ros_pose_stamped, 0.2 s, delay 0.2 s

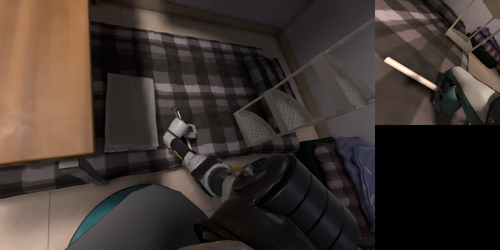R 295 -514 130, 0 0 -100, -43 -90 0, 0, tips 17 36 105, 19 58 106, 7 44 66, -9 40 59, -21 39 54. Base. Head -47 47. Camera 276 -61 1014, 4 -50 -87, -63 -69 36
pose: {position: {x: 0.2948, y: -0.5143, z: 0.1300}, orientation: {x: 0.975, y: -0.220, z: 0.001, w: 0.001}}
gripper: {position: 0.0000}
thumb: {thumb_x: 0.0173, thumb_y: 0.0356, thumb_z: 0.1050}
index: {index_x: 0.0186, index_y: 0.0577, index_z: 0.1064}
middle: {middle_x: 0.0065, middle_y: 0.0436, middle_z: 0.0656}
ring: {ring_x: -0.0094, ring_y: 0.0398, ring_z: 0.0588}
little: {little_x: -0.0206, little_y: 0.0385, little_z: 0.0539}
base: {forward: 0.0000, left: 0.0000, turn_left: 0.000}
head: {pan: -0.814, tilt: 0.816}

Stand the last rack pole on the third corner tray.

pose: {position: {x: 0.2939, y: -0.5151, z: 0.1632}, orientation: {x: 0.976, y: -0.220, z: 0.000, w: 0.001}}
thumb: {thumb_x: 0.0195, thumb_y: 0.0511, thumb_z: 0.0962}
index: {index_x: 0.0216, index_y: 0.0424, index_z: 0.0971}
middle: {middle_x: 0.0065, middle_y: 0.0436, middle_z: 0.0662}
ring: {ring_x: -0.0096, ring_y: 0.0400, ring_z: 0.0584}
little: {little_x: -0.0201, little_y: 0.0384, little_z: 0.0540}
